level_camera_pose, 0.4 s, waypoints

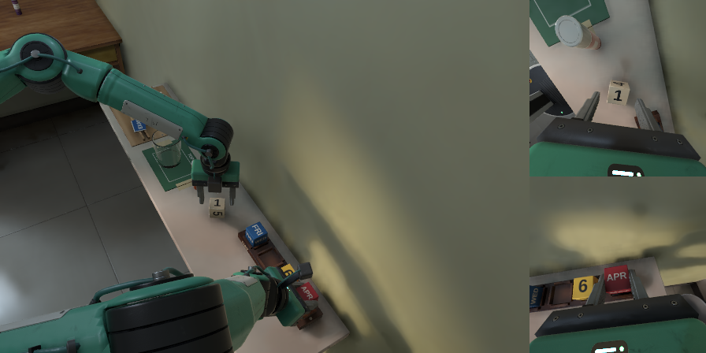R 145 828 412, 61 70 37, 52 -1 -85, 39. L -66 833 674, 0 100 0, 100 0 0, 66. Camera 894, 5 74 67, 100 -7 0
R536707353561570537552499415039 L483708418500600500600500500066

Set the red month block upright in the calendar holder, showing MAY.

R536712353561570537552500415001 L484708418
